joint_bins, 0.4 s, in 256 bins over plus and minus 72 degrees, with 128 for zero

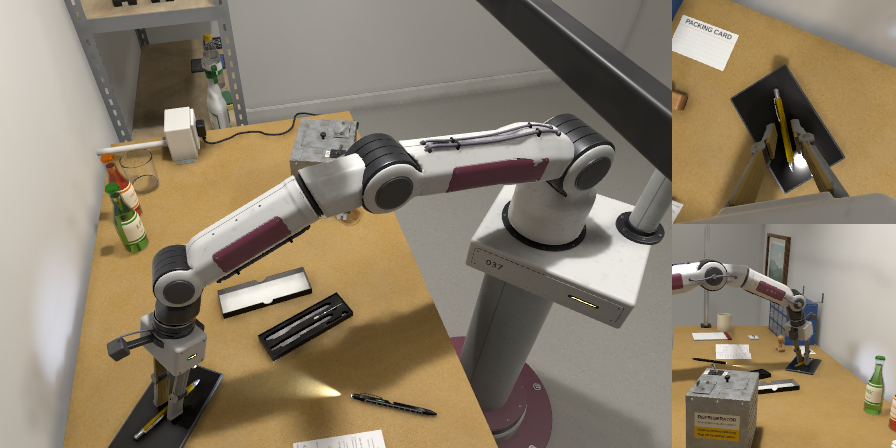R joints 35 73 39 11 51 -33, 697 -429 791, 34 -6 -94, -14 -99 1, 26. Camera 871 48 1629, -59 -39 -71, -54 84 -2

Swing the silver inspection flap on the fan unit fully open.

130 116 142 128 126 130 60
